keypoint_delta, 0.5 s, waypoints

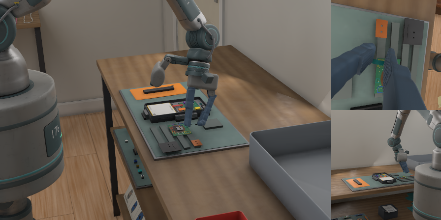R 48 650 1445, -18 91 -39, -98 -20 -3, 20. Base. Camera 706, -1 39 92, 100 4 0

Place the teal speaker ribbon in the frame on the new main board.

R536501548440500525463501569 B500500500
